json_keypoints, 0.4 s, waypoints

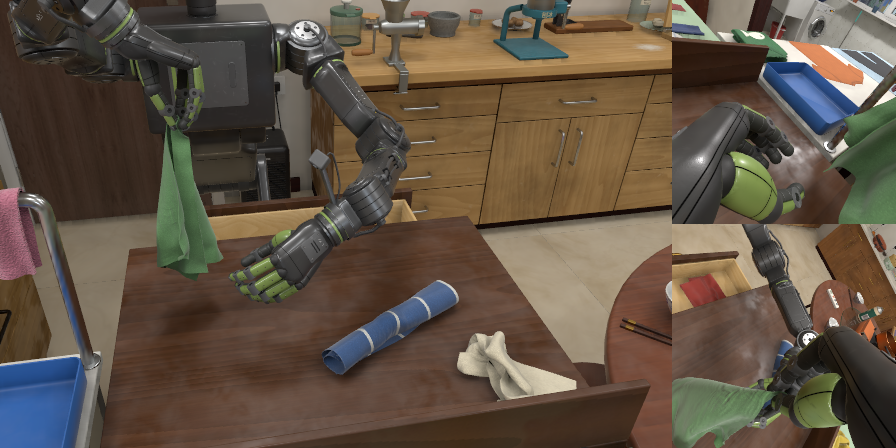R 554 -45 1152, 16 6 -99, -38 92 -1, 0, tips 12 42 124, 22 50 125, 3 50 126, -13 47 121, -27 49 109. L 616 28 921, -33 -80 -50, -92 38 0, 29, tips 15 -26 124, 21 -70 126, 4 -70 125, -13 -69 122, -28 -72 109. Base. Camera 1383 11 1496, -82 17 -54, 20 98 1
{"right": {"points": [535.2, -52.1, 1270.1, 557.7, -54.4, 1151.8, 550.1, -36.0, 1151.7], "thumb": [12.4, 41.8, 124.4], "index": [22.3, 49.7, 125.4], "middle": [3.2, 49.9, 125.7], "ring": [-12.7, 46.9, 121.5], "little": [-27.3, 48.8, 109.3]}, "left": {"points": [654.9, 124.0, 982.0, 593.0, 37.5, 921.3, 638.3, 18.8, 921.5], "thumb": [15.1, -26.0, 123.8], "index": [20.9, -70.0, 125.6], "middle": [3.7, -70.0, 125.1], "ring": [-12.7, -69.2, 121.6], "little": [-27.7, -71.6, 109.1]}, "base": [0.0, 0.0, 0.000]}

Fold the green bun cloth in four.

{"right": {"points": [534.8, -51.5, 1270.0, 557.6, -54.3, 1151.8, 549.8, -35.4, 1151.6], "thumb": [15.6, 54.4, 120.8], "index": [20.6, 41.7, 122.1], "middle": [3.9, 45.8, 123.9], "ring": [-12.7, 47.7, 121.4], "little": [-27.6, 49.6, 109.2]}, "left": {"points": [642.2, 105.7, 981.4, 586.2, 15.4, 920.5, 632.7, -0.4, 920.9], "thumb": [15.2, -24.6, 124.1], "index": [21.0, -68.9, 125.6], "middle": [3.7, -68.9, 125.1], "ring": [-12.8, -69.1, 121.6], "little": [-27.6, -71.4, 109.1]}, "base": [-0.6, -0.1, 0.000]}
